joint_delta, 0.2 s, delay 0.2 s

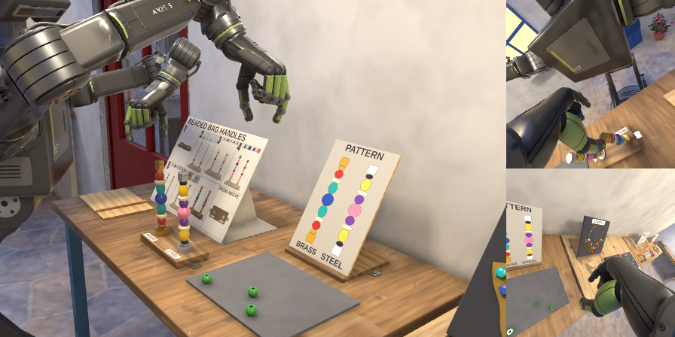R joints 132 54 -104 92 84 -90 57, 519 -328 399, -1 0 -100, 92 -39 -1, 20, tips 15 22 125, 15 72 125, 6 43 73, -10 40 66, -21 39 59. L joints 101 29 -80 106 138 -90 -70, 296 43 287, 1 -1 -100, 89 46 1, 47, tips 15 -4 124, 15 -89 125, 6 -43 74, -10 -40 66, -22 -39 59. Torso joints 381. Base. Camera 365 -1178 547, 15 95 -27, 99 -16 2

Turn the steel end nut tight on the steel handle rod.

done
